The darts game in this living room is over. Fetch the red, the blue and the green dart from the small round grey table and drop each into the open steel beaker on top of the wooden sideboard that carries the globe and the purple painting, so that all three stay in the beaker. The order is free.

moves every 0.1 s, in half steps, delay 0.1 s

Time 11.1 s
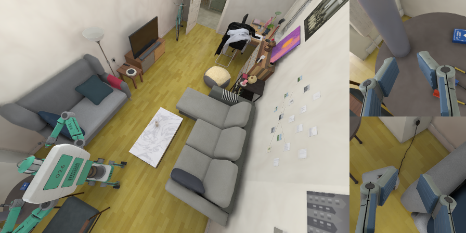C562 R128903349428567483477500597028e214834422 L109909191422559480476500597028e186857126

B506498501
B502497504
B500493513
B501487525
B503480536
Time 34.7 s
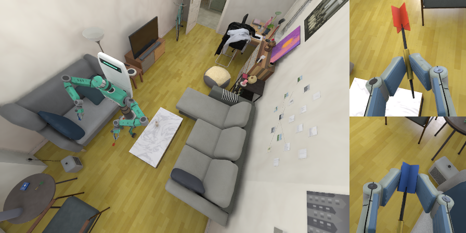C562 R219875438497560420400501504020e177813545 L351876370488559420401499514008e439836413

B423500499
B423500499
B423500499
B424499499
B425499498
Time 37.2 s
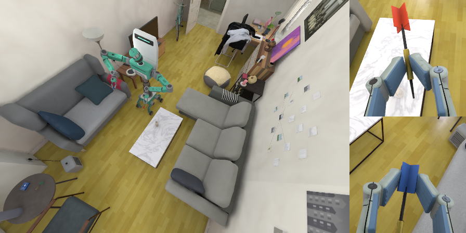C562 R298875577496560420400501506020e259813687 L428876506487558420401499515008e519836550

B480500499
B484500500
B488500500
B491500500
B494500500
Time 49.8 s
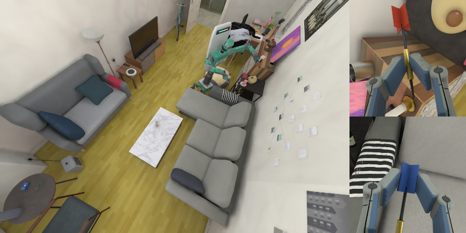C562 R788875637571560463453500412020e670813649 L939842732566568469426567491008e900825831

L561438512548536480500
L560448514548536482500e498478473
L560460514547538486500e500484474
L560472514549538488500
L560482514548540490500
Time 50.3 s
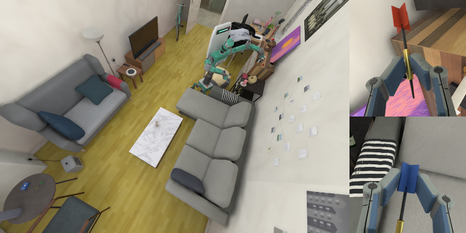C562 R788875637571560463453500412020e670813649 L956828735568570477444570544008e899818826

L558488514548540490500
L559488512548540492500
L561490512548540492500
L560490514548540492500
L558488514546540492500
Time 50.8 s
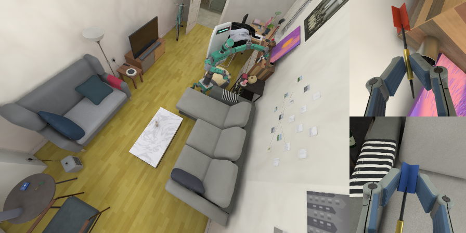C562 R788875637571560463453500412020e670813649 L973825738566574484472543586008e899813818

L555488513546538492500
L551490513542536493500
L543490509536530494500
L531492507527522494500
L515494505515514494500
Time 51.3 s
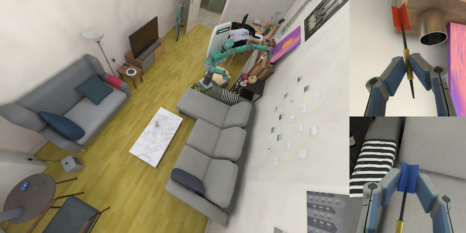C562 R788875637571560463453500412020e670813649 L988823742565575491505507600008e898810806

hold
hold
hold
hold
hold
hold
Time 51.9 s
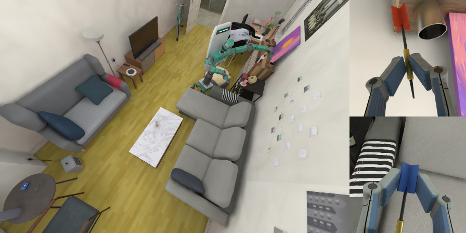C562 R788875637571560463453500412020e670813649 L991823742567574492511501599008e898810804

L494494501
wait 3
R507496507504502499500 L507498507501500496500
R518494515511502498500 L520500512499500492500
R532490526521504497500 L539504521499500484500
R545486536527506496500 L554506527498498477500
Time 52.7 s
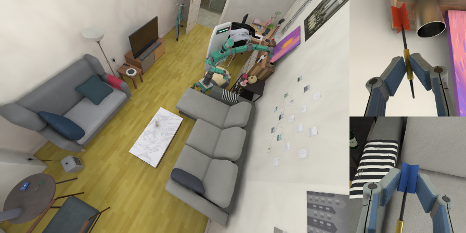C562 R789875638571561464452504412020e672812648 L993823743569572492511500599008e898811804

R554486542533506497500 L565506533498498475500
R557486544535506496500 L569506534496500473500
R558484542535508496500 L567506534497500471500
R555484544535508496500 L561506533498500473500
R555484544533506495500 L547508524497500479500
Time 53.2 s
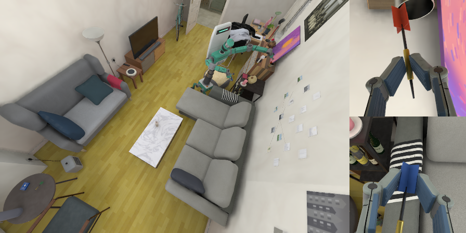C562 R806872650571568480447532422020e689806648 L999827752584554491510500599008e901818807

R555486544533506495500 L530518517499500484500
R552486541533506495500 L512532510
R548486539531506495500 L501548504
R535488530523504496500 L496556501
R523492520515504496500 L494556501
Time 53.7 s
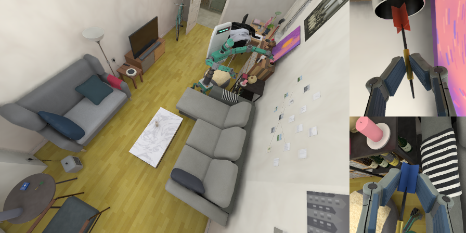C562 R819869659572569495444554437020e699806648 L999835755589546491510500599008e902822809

R509494510509502497500 L494548501e506528503
L492534501500500500514
L493520503
L494506501
hold
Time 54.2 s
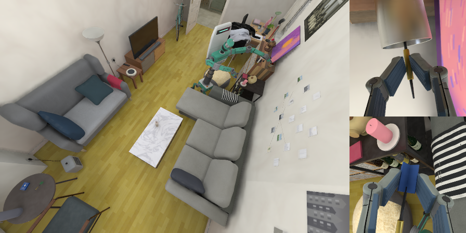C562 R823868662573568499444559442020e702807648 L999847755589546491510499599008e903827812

hold
hold
hold
hold
hold
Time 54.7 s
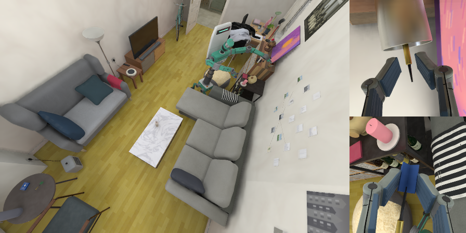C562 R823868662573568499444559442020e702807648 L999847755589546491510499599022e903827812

hold
hold
hold
R496498501
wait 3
R509496510506502499500 L494486501
R525492520514504498500 L491472503498500500508
R547486536527506496500 L486452502
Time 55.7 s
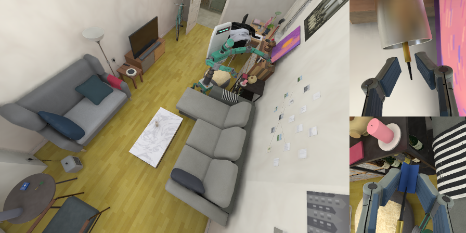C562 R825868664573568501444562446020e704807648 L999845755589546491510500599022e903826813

R567482550539508495500 L480440501498500502500
R585480563550510494500 L460434497489502504500
R596476569558512494500 L440436496480504509500
R601474576560514492500 L416450496467504513500
R603472576561514490500 L394464490458504519500
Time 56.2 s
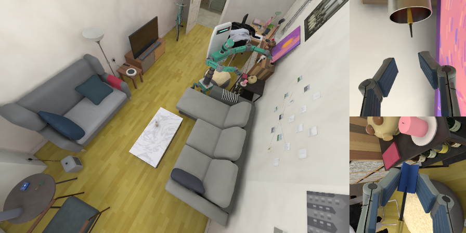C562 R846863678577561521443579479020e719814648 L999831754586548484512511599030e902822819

R603472576560514492500 L379476486449506524500
R601472574562514492500 L369480484445508525500
R601474574561514490500 L365484483443508525500
R601474574561514490500 L365484483445508527500
R601472574560514492500 L365484481446508529500
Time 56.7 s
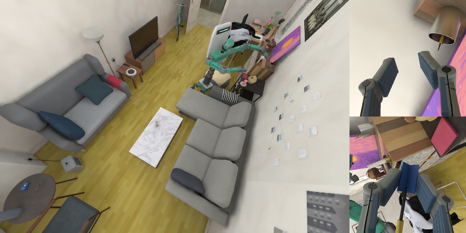C562 R877857699585535540450579536020e748832657 L973826750573550453509561579030e897832844

R600472570560514492500 L367488482448508532500
R587476561552514493500 L367496484453508539500
R570480552544512493500 L365504483458508544500
R547484536531508495500 L363508483465508549500
R527490521519506497500 L363514483469508554500
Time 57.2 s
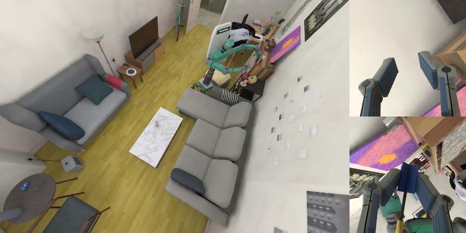C562 R898852714590514542458558570020e764845671 L943826746555548431490585551030e894841853

R509492508509504497500 L363516481470510558500
L363516481472510558500
L367516484472510556500
L371516480473510554500
L387516473478510547500
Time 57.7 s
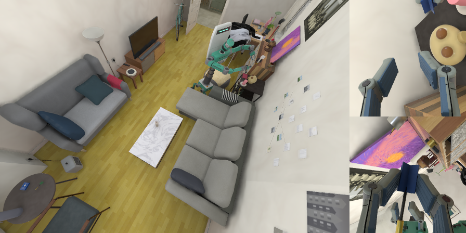C562 R900851715591511541460554574020e767848675 L908831742525547416451581531030e892848859

L409514464483508538500
L436512459488506524500
L458508458494504513500
L477504468497502506500
L487500480
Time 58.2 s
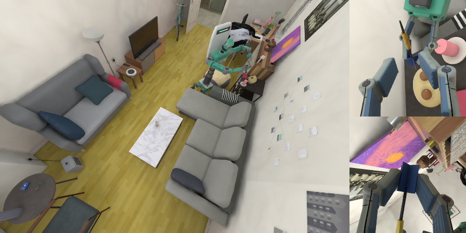C562 R900851715591511541460554574020e767848675 L891834732510542410434570525030e892847858

L493500491
hold
hold
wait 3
R494494501
hold
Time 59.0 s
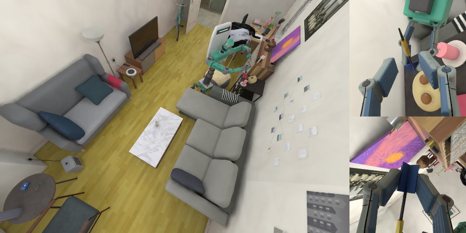C562 R900851715591511541460554574020e767848675 L890835730509541409433570525030e893845856

hold
hold
L495496493
L494496485
R496496501 L493498472
L490500464500498502500
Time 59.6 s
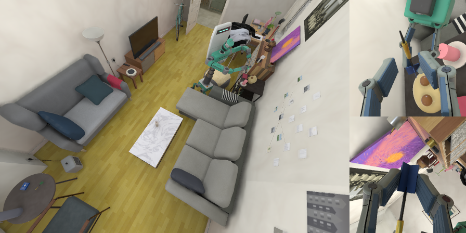C562 R900851715591511541460554574020e767848675 L890835728509541409433570525030e894844855

L490502464
L491502472500500500470
L492498485
L495496493
hold
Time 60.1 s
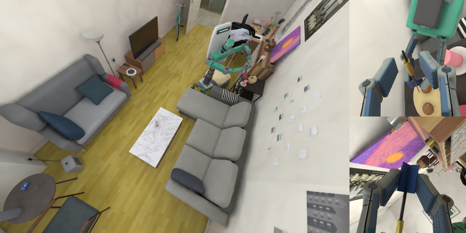C562 R900851715591511541460554574020e767848675 L889836721509541409433570525030e896837850

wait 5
R496496501500500500517
hold
hold
hold
hold
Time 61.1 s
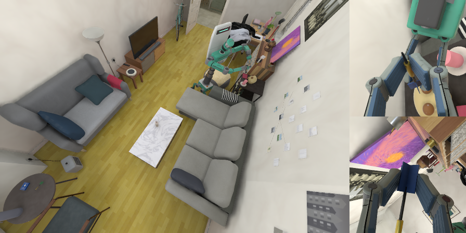C562 R900851715591511541460554574021e767848675 L889836721509541409433570525008e896837849

hold
R492496501
R489498496
R480502488
R469508477498498500500 L498496500500498500500
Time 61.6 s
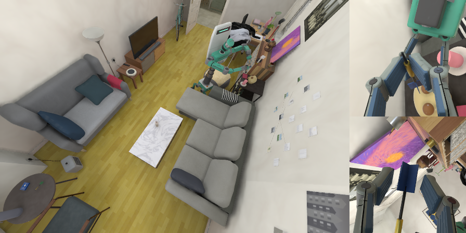C562 R899851715591511541460554574038e766848673 L889836721509541409433570525008e896837849

R453512464490498500500 L508494503498494502500
R435516453480496501500 L523490506495486505500
R420516446469492503500 L546484514490474509500
R408518442457490505500 L570480520488462510500
R403516439446488507500 L591476526484454513500
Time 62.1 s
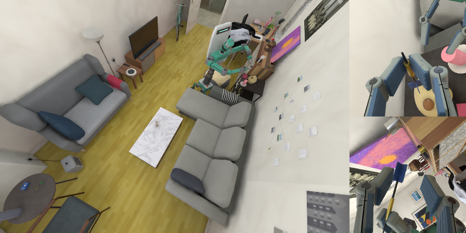C562 R887856705589517542458563565038e755845661 L894835722517538409428568515008e895838851

R401516437440486508500 L604472530481448517500
R401518437438486508500 L608472530479444517500
R400518434438486508500 L610472531479442517500
R400518434440486508500 L610472531479442517500
R401518437440486508500 L610472533479442517500
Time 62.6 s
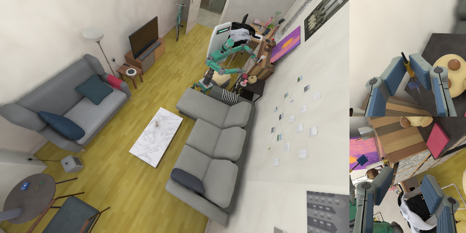C562 R859861686583545533448584515038e729827648 L925828730556529422423553464008e895839851

R412514445446486507500 L610474533479442517500e514478466
R429510453456490507500 L610476533479442519500e515472460
R451508467469492505500 L610482531481442519500
R471506481481496503500 L610480533481442517500
R485500491491498503500 L608486532481442517500
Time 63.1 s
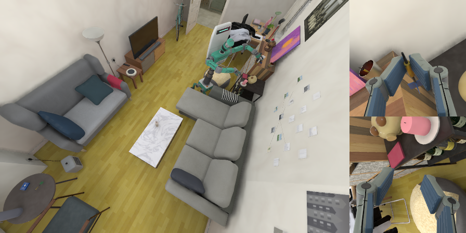C562 R841865674578559521444580479038e717819646 L952823737582529450443533425008e898833844

L606488532479442517500
L606488532479442517500
L604488532481444517500
L595488528481448515500
L579490524484456513500
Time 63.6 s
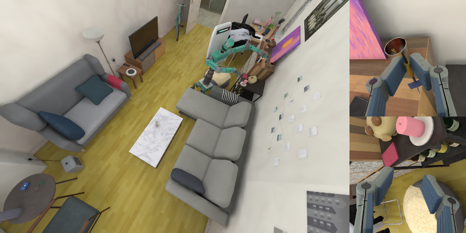C562 R840865673577561519443579476038e716818646 L984820747592539494490508401008e901820822

L558490518488466510500
L534492512493478505500
L513494506498490502500
L502494502
hold
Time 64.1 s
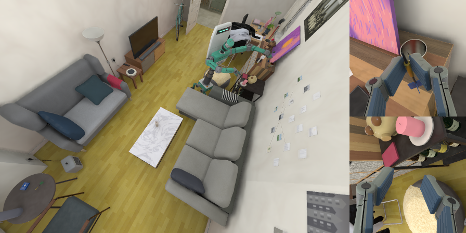C562 R840865673577561519443579476038e715818646 L996820750588545511512501401008e900817811

L496496499500500500500
hold
hold
hold
R498500502
hold
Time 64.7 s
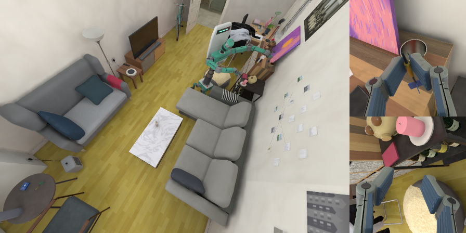C562 R840865673577561519443579476038e715818646 L996820750588545511512501401008e901817811

hold
hold
R483498491492498501490 L506496501498500498500
R465502480480496501500 L520500499497498493500
R440508461465492502500 L541506497496498485500
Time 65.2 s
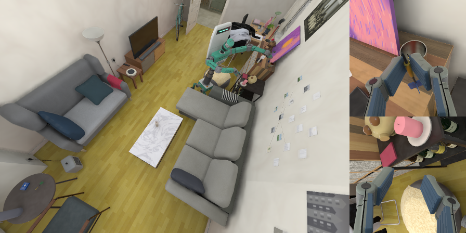C562 R838866672576562517443577472038e715818646 L998820750589545511513500401008e901817811

R418512448453490504500 L556508493495498481500
R405514439444488507500 L565510501493496479500
R401516437440488508500 L567508509493496479500
R400518434440488508500 L567508522493498479500
R398516434440488508500 L564508529495498481500
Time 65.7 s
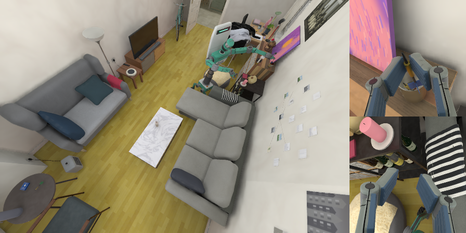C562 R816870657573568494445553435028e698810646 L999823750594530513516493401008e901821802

R398516432438488508500 L550512531496498485500
R402516435440488508500 L534516524498498489500
R412514443448488507500 L517528517497500493500
R429510453457490505500 L503544507499500496500
R456504472471494503500 L497556504
